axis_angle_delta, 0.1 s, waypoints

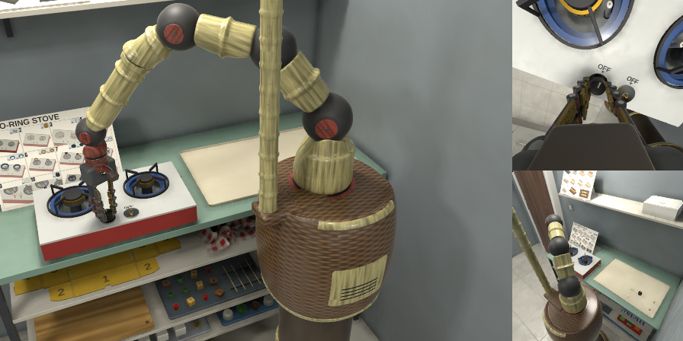R 378 552 115, 0 0 -100, 43 -90 0, 31. Base. Camera -943 639 1079, 76 -34 -55, -40 -92 1

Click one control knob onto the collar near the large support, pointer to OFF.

position: 0.0 0.0 0.0; rotation: -0.68 0.74 -0.04 0.1; gripper: 4.4
base: 0.0 -0.1 0.0
